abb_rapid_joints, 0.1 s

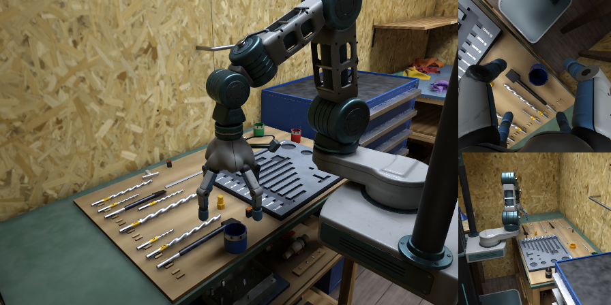R joints -4 -70 4 123 0 53 -16, 311 306 143, 0 0 -100, 1 100 0, 143, tips 0 -81 157, 81 0 158, 0 81 158, -81 0 158. Torso joints 578. Base. Camera -178 757 567, 67 -62 -42, -69 -73 -3
MoveAbsJ [-4.1,-69.9,4.4,122.7,0.3,52.8,-15.9], vmax, fine, tool0;
g_MoveTo 142.9;
Set_thumb [0.0,-80.8,157.4];
Set_index [81.4,0.0,157.7];
Set_middle [0.0,81.1,157.7];
Set_ring [-81.4,0.0,157.7];
Set_torso [577.6];
Set_base [0.0,0.0,0.0];

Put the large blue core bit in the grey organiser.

MoveAbsJ [-4.7,-71.2,6.7,125.8,0.2,47.5,-13.9], vmax, fine, tool0;
g_MoveTo 121.7;
Set_thumb [0.0,-68.0,157.4];
Set_index [70.1,0.0,157.7];
Set_middle [0.0,69.4,157.7];
Set_ring [-70.2,0.0,157.7];
Set_base [0.1,0.0,0.0];
